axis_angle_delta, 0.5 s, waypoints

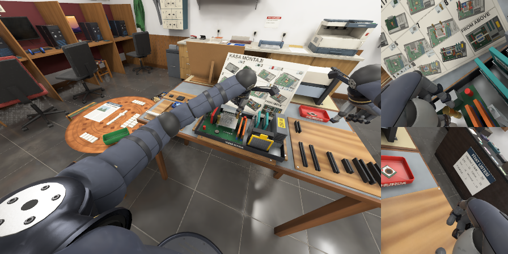R 747 -343 921, 0 1 -100, 56 -83 0, 25, tips 17 19 106, 16 75 108, 6 44 74, -10 40 66, -21 39 60. L 698 44 890, 2 1 -100, -100 -2 -2, 0, tips 7 -37 125, 24 -55 126, 7 -45 69, -10 -42 62, -21 -41 56. Base. Camera 124 36 1261, 66 32 -68, 44 -90 0

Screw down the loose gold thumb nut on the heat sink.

right position: 0.0 0.0 0.0; rotation: 0.01 0.06 1.00 0.1; gripper: 2.5; thumb: 0.0 0.0 0.0; index: 0.0 0.1 0.0; middle: 0.0 0.0 0.0; ring: 0.0 0.0 -0.1; little: 0.0 0.0 0.0
left position: 0.1 0.0 -0.1; gripper: 0.8; thumb: 0.5 0.7 0.0; index: -0.5 -0.8 0.0; middle: 0.0 0.0 -0.1; ring: 0.0 0.0 0.0; little: 0.0 0.0 0.0
base: 0.0 0.0 0.0
